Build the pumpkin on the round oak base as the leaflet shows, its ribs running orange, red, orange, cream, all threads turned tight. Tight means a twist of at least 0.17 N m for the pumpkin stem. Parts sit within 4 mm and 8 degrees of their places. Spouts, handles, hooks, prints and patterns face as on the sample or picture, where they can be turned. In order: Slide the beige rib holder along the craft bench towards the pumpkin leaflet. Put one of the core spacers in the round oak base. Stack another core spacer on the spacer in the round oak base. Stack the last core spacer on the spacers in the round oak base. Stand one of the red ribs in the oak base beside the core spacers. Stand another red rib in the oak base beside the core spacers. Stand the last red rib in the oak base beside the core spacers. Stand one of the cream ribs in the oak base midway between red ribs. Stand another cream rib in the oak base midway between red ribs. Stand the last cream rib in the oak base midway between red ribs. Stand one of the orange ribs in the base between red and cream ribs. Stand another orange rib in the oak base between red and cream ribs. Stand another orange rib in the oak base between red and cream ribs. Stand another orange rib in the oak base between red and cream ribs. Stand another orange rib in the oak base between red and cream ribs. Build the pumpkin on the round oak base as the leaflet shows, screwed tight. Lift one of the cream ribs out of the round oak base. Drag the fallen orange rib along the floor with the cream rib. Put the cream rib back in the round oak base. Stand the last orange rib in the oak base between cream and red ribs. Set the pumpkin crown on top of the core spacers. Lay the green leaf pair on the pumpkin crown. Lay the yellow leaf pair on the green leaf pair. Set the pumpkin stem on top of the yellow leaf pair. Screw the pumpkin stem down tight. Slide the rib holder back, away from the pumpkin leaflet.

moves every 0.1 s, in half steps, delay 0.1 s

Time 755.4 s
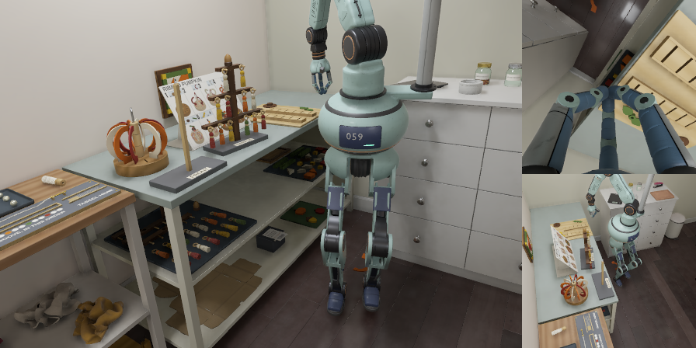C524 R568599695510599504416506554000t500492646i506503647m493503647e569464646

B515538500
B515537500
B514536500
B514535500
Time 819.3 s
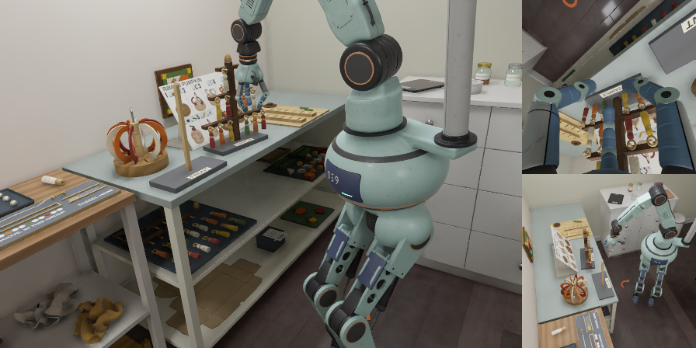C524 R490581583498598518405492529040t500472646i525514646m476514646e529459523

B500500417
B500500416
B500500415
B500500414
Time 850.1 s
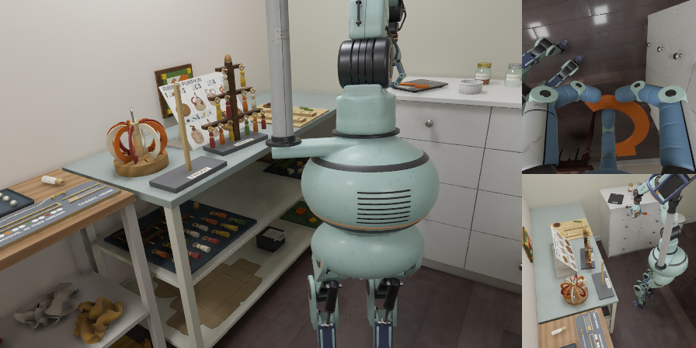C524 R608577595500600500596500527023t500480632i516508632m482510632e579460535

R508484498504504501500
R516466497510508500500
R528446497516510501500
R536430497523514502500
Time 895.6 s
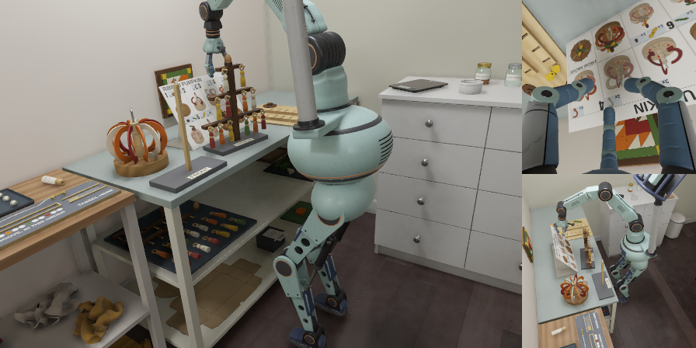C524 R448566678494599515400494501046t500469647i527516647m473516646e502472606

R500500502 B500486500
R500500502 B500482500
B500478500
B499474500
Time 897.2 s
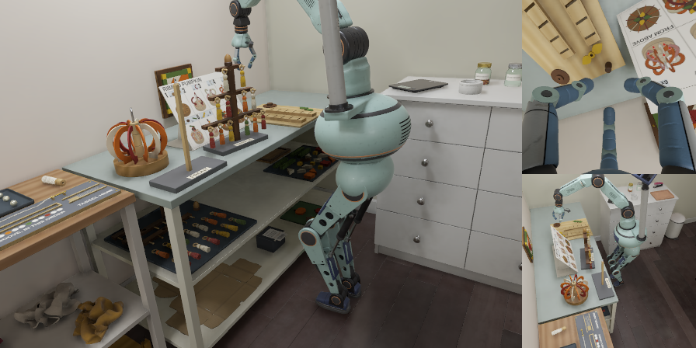C524 R477565720494599515400494501046t500469647i527516647m473516646e532472649

B500475500
B500479500
B500482500
B500486500
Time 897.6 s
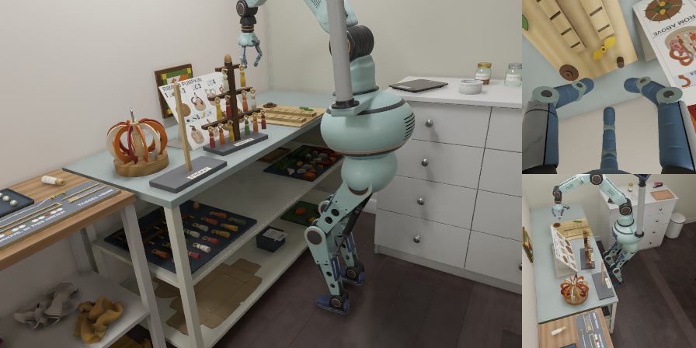C524 R483566728494599515400494501046t500469647i527516647m473516646e537472656

B500491500
hold
hold
R504510509500502500500 B500500500
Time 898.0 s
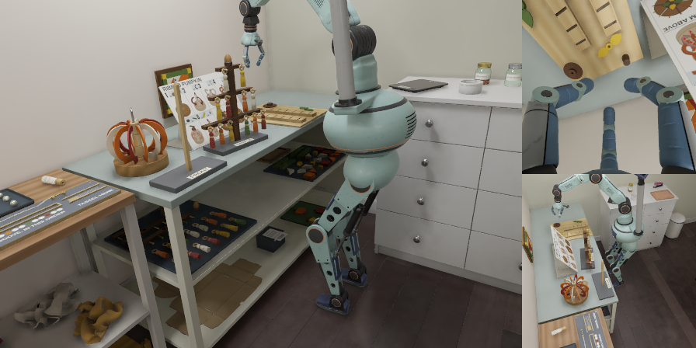C524 R485566732494599515400494501046t500469647i527516647m473516646e539472659

R513522526498504500500
R524538548496508501500
R529552564496512499500
R532560571496512499500
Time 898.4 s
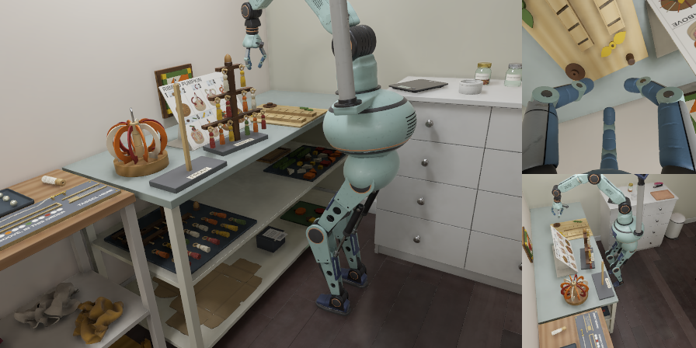C524 R488570737495599514400494504046t500469647i527516647m473516646e539475664

R535564575496512501500
R537568578498512500500
R535568577498512500500
R532570573498512500500
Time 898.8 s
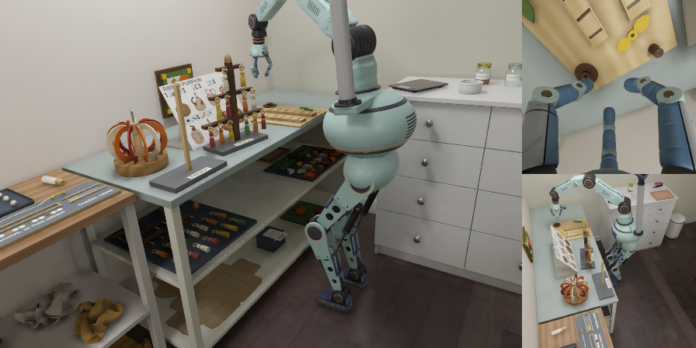C524 R495584753496599511401495514046t500469647i527516647m473516646e538489677

R534574571498510498500
R531578565498508500500
R527582558500506500500
R521578545500504500500
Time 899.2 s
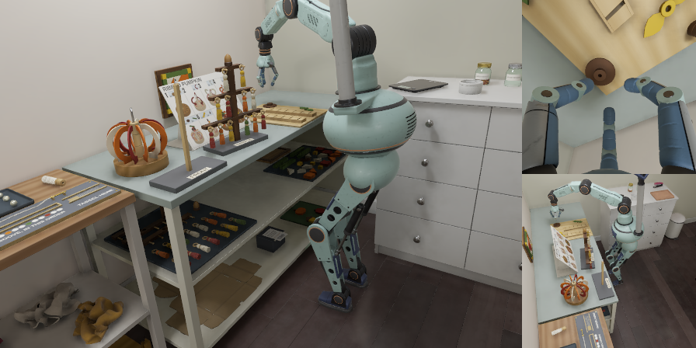C524 R502600768497600508402496521046t500469647i527516647m473516646e539508689

R512570528
R505554513
R503538504
R500518502
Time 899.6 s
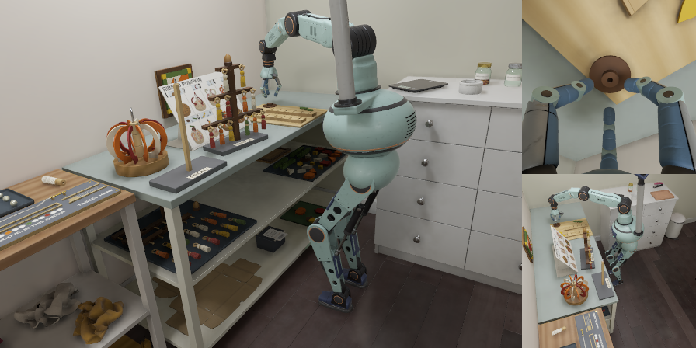C524 R506616775498600508403496523046t500469647i527516647m473516646e541526695

R500506500
hold
R500500500
hold
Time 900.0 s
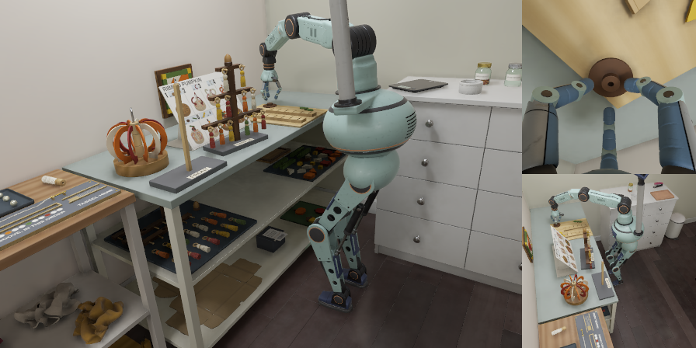C524 R506617775497600508403496523046t500469647i527516647m473516646e541526695

R500504500
R496518501
R493534503500502500500
R494540503
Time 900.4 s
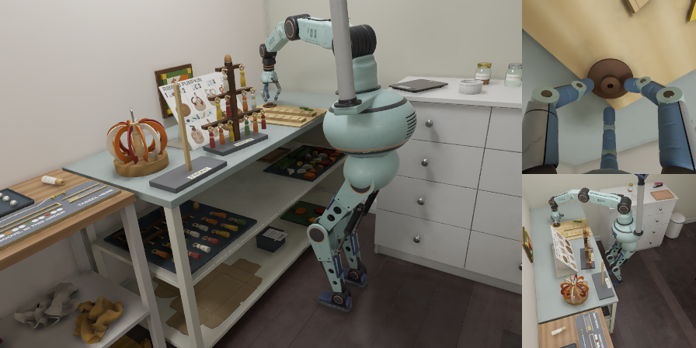C524 R505620775498600508403496523046t500469647i527516647m473516646e540528695

R498536500
R500522500
hold
hold
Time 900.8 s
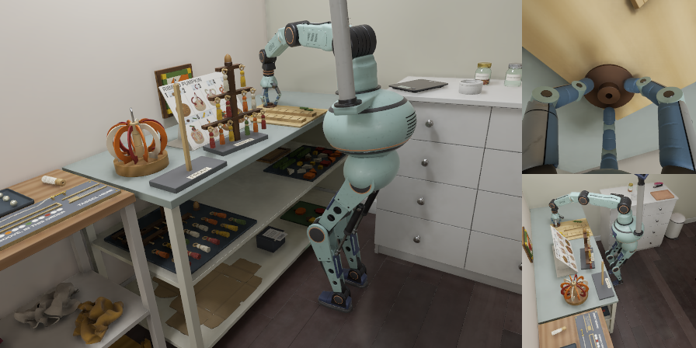C524 R505625776498600508403496524046t500469647i527516646m473516646e540535696

Rt500505500i496498500m504498500
hold
Rt500505500m504498500
Rt500505500i496497500m504497500
Rt500505500
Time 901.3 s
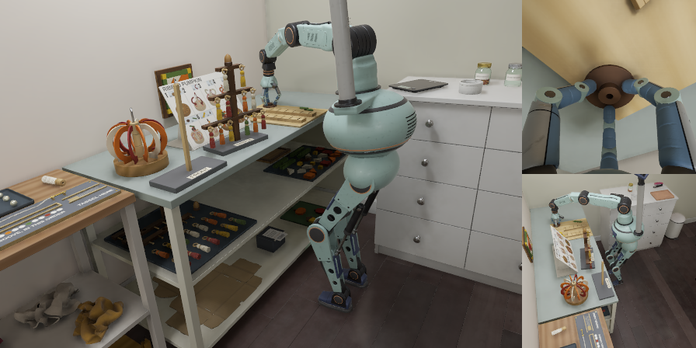C524 R505625776498600508403496524039t500473647i524514646m477514646e540535696

Rt500505500i497497500m504497500
Rt500505500i496498500m504498500
Rt500505500i496498500m504498500
Rt500505500i501500500m499500500
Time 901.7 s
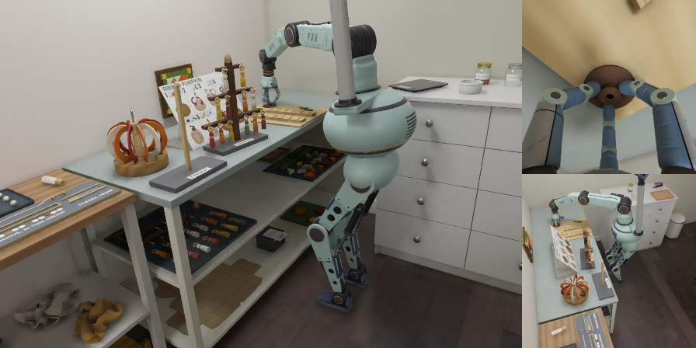C524 R505625776498600508403496524029t500479646i520512646m480511647e540535696

Rt500502499i497498499m504498498
Rt500506497i491494496m510494495
Rt500510495i484491493m517490492
R500502500t500512494i483491491m517490491
R500496500i484491492
R500488500
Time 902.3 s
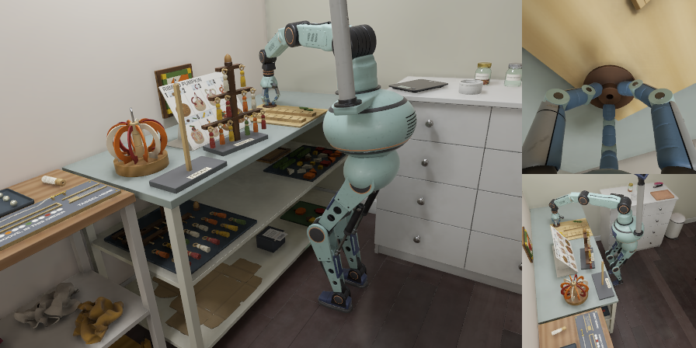C524 R505625776498600508403496524025t500482646i518510646m481511646e540535696

R500478500
R500472500
R500472500
R500476500
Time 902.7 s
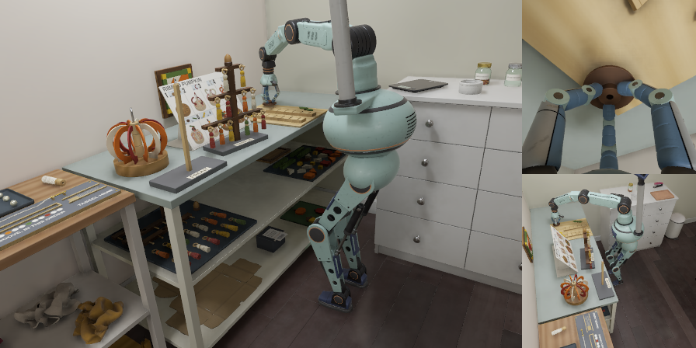C524 R505621776498600509403496524024t500482646i518510646m481511646e540530695

R500484500
hold
hold
hold
